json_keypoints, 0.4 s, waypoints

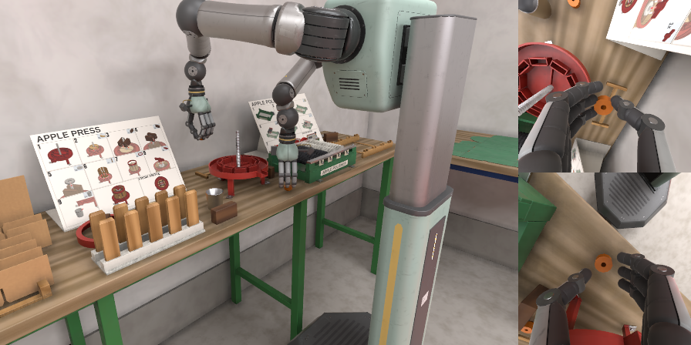R 344 31 39, 0 0 -100, -71 70 0, 39, tips 0 -29 145, 23 27 146, 0 28 146, -23 28 146. L 634 200 194, -1 1 -100, 97 26 0, 19, tips 0 18 145, 23 -11 144, 0 -18 146, -23 -17 146. Base. Camera -423 928 499, 67 -66 -34, -70 -71 -1
{"right": {"points": [343.7, 31.6, 159.4, 364.6, 10.9, 39.4, 322.7, 52.0, 39.4], "thumb": [0.0, -28.8, 144.9], "index": [23.0, 26.8, 146.5], "middle": [0.0, 27.7, 146.3], "ring": [-23.0, 27.5, 146.3]}, "left": {"points": [634.7, 198.8, 313.9, 652.7, 204.9, 193.8, 615.5, 194.9, 194.0], "thumb": [0.0, 18.1, 144.8], "index": [23.0, -11.4, 144.0], "middle": [0.0, -18.2, 146.2], "ring": [-23.0, -16.7, 145.6]}, "base": [0.0, 0.0, 0.000]}

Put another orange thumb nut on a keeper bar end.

{"right": {"points": [343.5, 31.6, 141.4, 358.7, 16.7, 21.4, 328.6, 46.2, 21.4], "thumb": [0.0, -19.1, 144.9], "index": [23.0, 19.5, 146.6], "middle": [0.0, 20.1, 146.3], "ring": [-23.0, 20.0, 146.3]}, "left": {"points": [634.9, 198.4, 313.8, 646.0, 202.7, 193.7, 622.4, 196.4, 193.8], "thumb": [0.0, 5.3, 139.9], "index": [23.0, -12.0, 144.2], "middle": [0.0, -8.1, 142.6], "ring": [-23.0, -7.9, 142.7]}, "base": [0.0, 0.3, 0.000]}
